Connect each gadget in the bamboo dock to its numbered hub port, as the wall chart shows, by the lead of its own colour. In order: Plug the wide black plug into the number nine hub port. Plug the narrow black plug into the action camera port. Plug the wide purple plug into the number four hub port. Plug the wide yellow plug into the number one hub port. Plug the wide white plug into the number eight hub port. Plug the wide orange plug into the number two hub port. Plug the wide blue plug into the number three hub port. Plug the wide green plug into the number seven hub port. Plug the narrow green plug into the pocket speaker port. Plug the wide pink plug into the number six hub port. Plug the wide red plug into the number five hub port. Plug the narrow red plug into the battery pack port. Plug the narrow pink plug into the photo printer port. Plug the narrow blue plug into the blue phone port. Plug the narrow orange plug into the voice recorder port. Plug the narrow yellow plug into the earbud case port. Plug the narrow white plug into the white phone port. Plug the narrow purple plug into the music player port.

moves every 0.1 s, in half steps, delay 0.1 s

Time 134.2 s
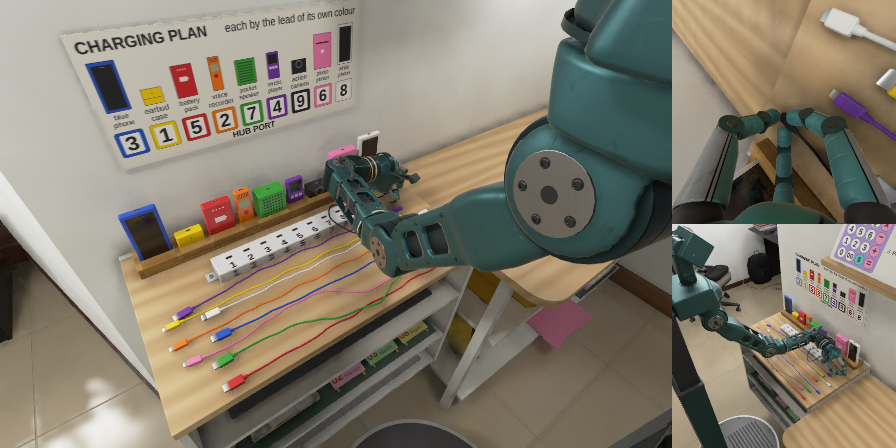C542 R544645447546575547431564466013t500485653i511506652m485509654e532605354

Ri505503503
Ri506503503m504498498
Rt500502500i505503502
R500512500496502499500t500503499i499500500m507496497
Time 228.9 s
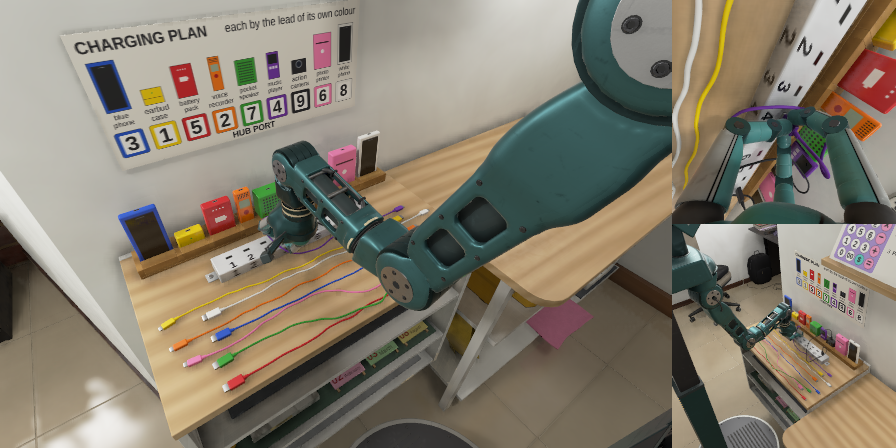C542 R474638394463578550458438566004t500502642i512507651m487508651e531590329

R498514499m532482476
R498514500
hold
R499514502
R501514504
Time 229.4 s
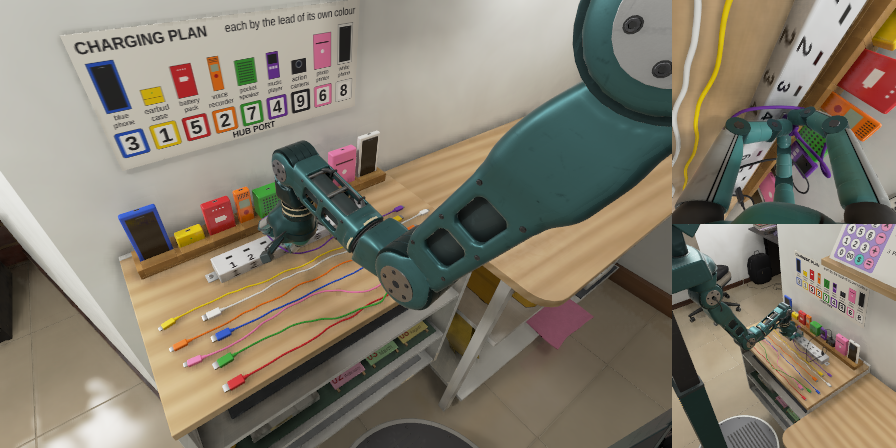C542 R474638394463579550458438566004t500502642i512507651m487508651e531590329

R502516501
hold
R504514499
hold
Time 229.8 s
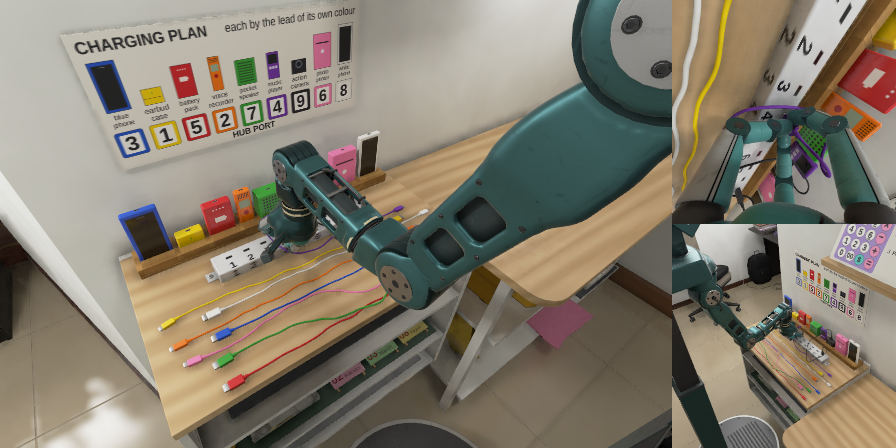C542 R474638394463578550458438566004t500502642i512507651m487508651e531590329

hold
hold
hold
R500512498
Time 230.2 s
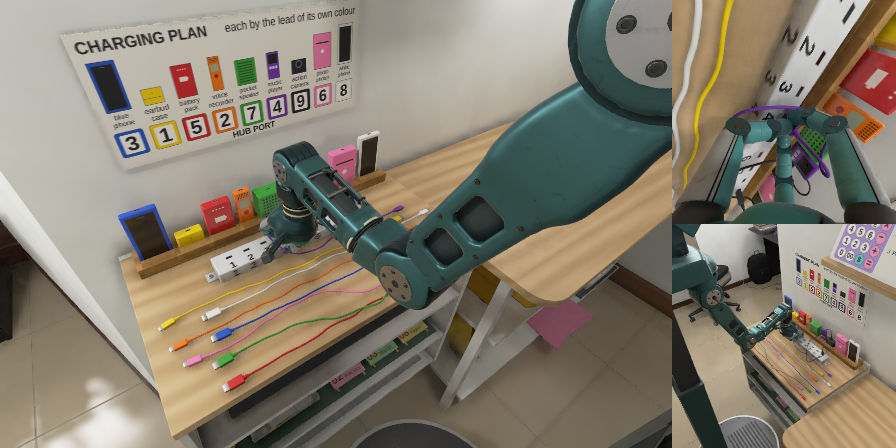C542 R474639394463579549458439567004t500502642i512507651m487508651e531590329

R498516499t500506497
hold
Rt500505497
R500510500i468482475
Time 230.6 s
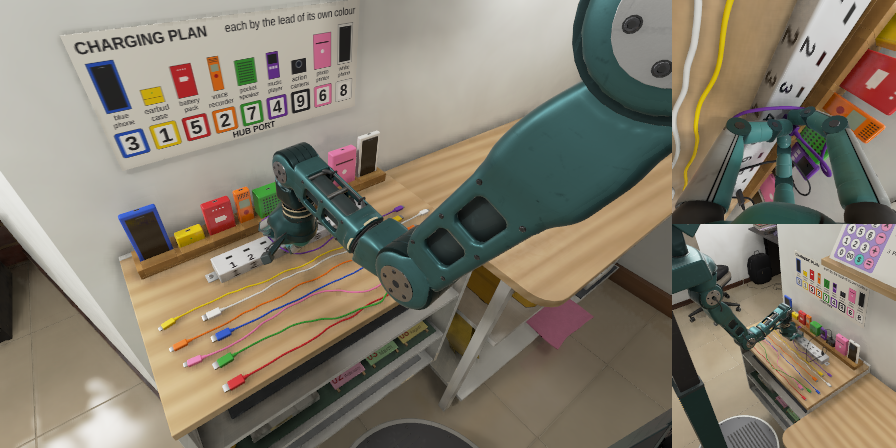C542 R474639394463579550458438567005t500502642i512507651m487508651e531590329

R498506500
R498502500
R500500500
Rt500506496
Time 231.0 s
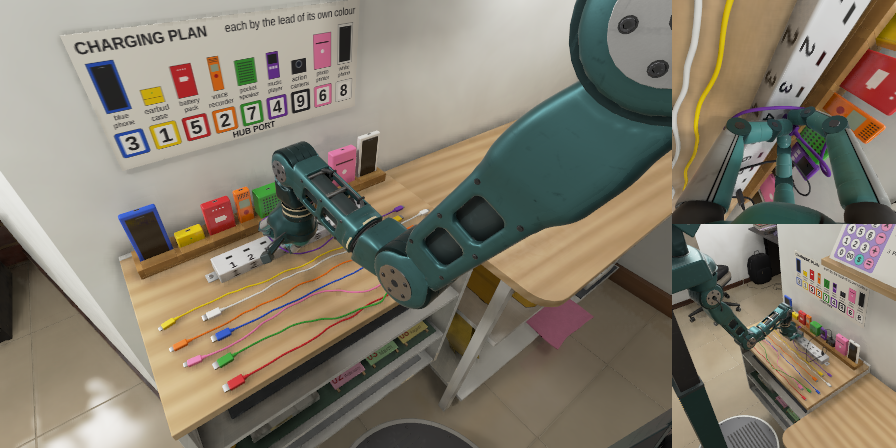C542 R474639394464579549458439567004t500502643i512507651m487508651e531590329

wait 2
Rt500504498i471483478m529483479
Rt500493503i484491489m517490490
Rt500481508i500500499m501500499
Rt500477509i507504501m495503501
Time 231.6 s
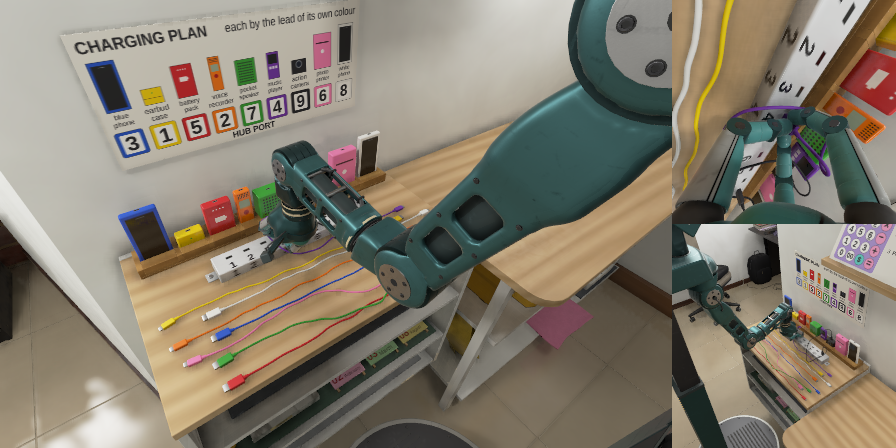C542 R474639394464579549458439567004t500502643i512507652m487508651e531590329

R498500499t500482507i507504501m494504501
Rt500486505i507504501m494503501
Rt500485505i503502500m497502500
R501506498t500484506i501500500m499500500
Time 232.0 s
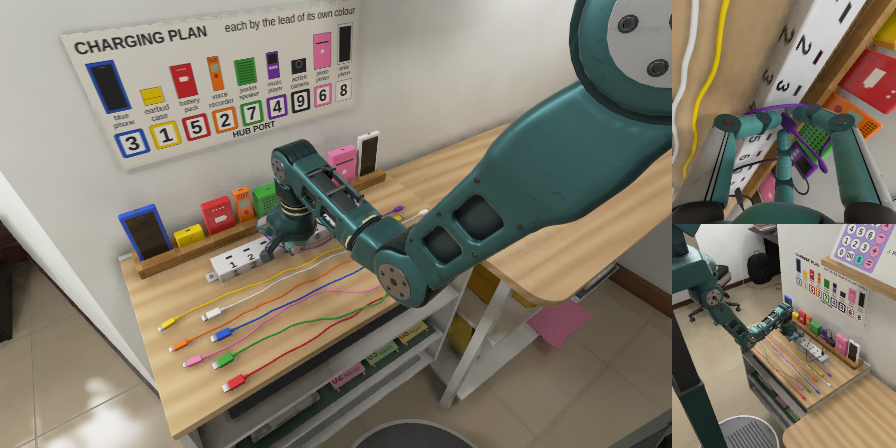C542 R474638395464579549458439567021t500487649i519511652m481511652e531590330

Rt500483506m501499500
Rt500482506i499499500
R506502492500500500500t500481507
R512488482505500503500t500480507
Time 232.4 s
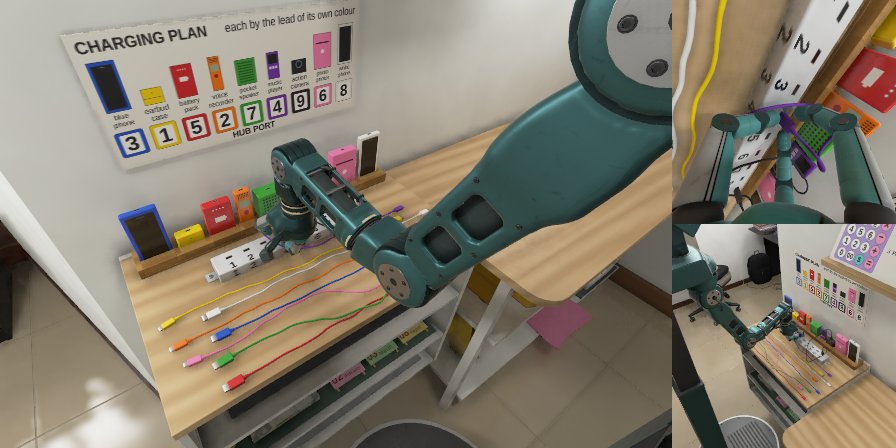C542 R473638395463579549458439567023t500485649i520511652m481511652e531590330

R522472472510500506500t500480506
R529452462513500509500t500484504
R531444461517492504500t500494502
R531448469525482494500t500509498
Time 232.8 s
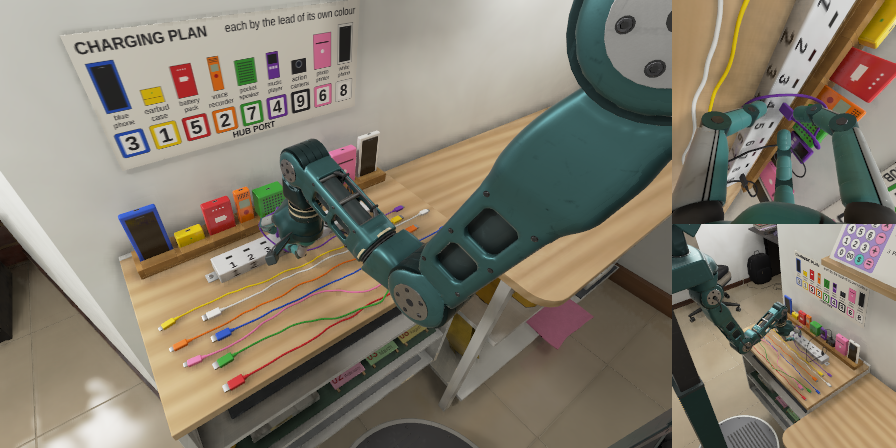C542 R477631390460574554460433563036t500465656i519511652m481511652e537593322

R533462483530474482500t500513497
R536476497530466472500t500511497
R541486506526464464500t500506498
R545490513523466459500
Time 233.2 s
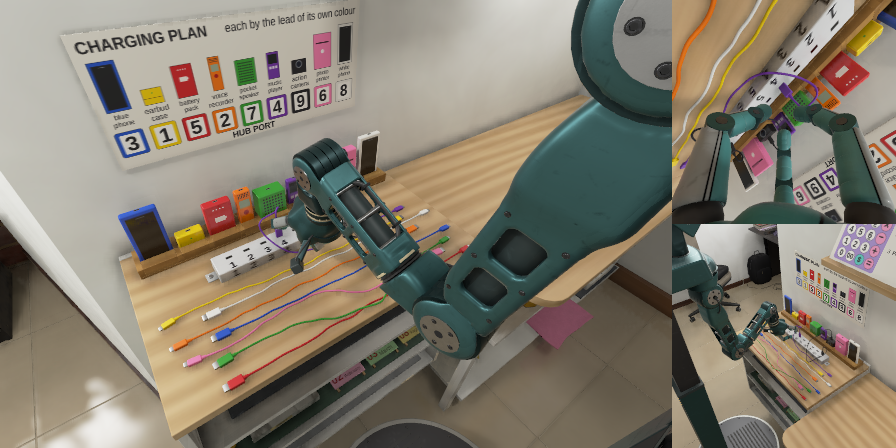C542 R485622385457567560442428539029t500476653i519511652m481511652e543595315

R548492519518466456500
R551494522513468455500
R554496525508470452500
R554498527506472449500
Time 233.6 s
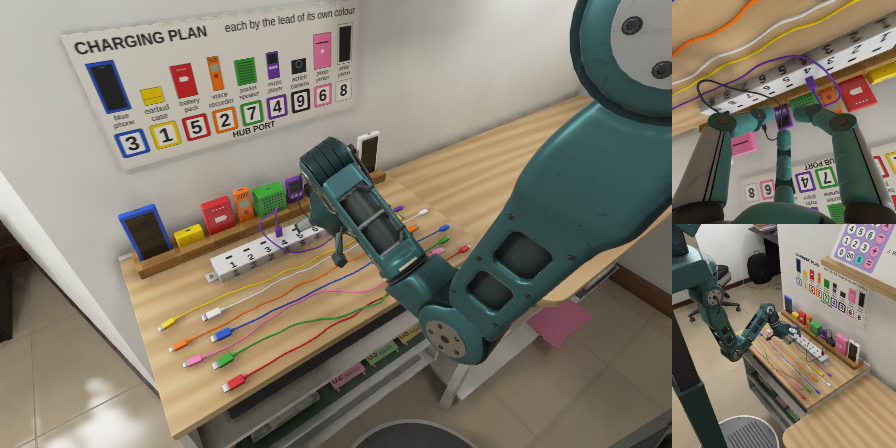C542 R496621389464572559415448511027t500478652i519511652m481511652e544595314

R554502527503474448500
R555504529499476447500
R553504530497478447500
R551506530497478447500
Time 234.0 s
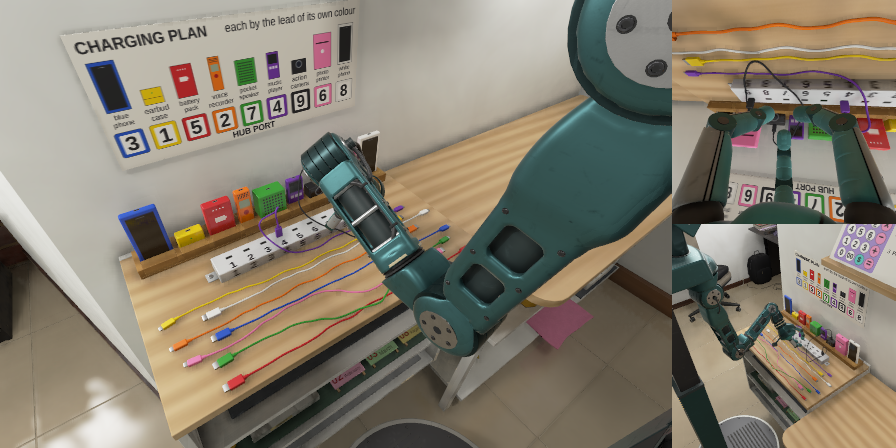C542 R509621395482582554402484491027t500478652i519511652m481511652e543595317

R551510530494480446500
R549512531492480446500
R547516531492480446500
R545522532494480446500
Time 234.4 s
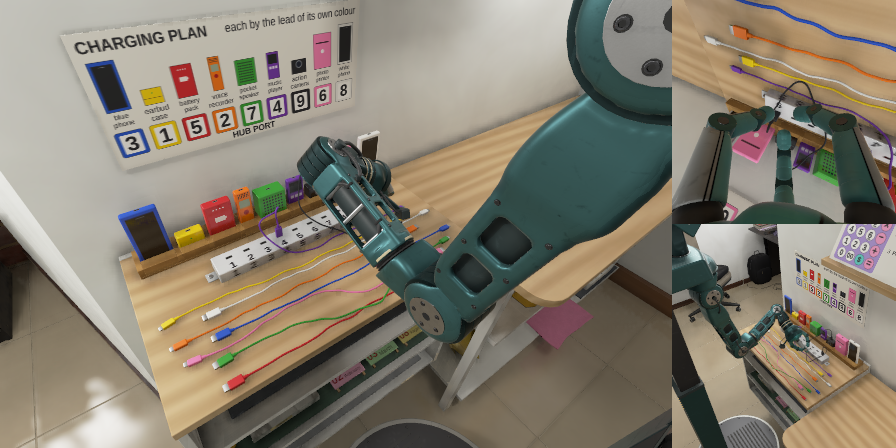C542 R520623402508587549406523475027t500478652i519511652m481511652e540594320

R540526529495478448500
R536530528493478448500
R529532524492480454500
R521532519494482462500
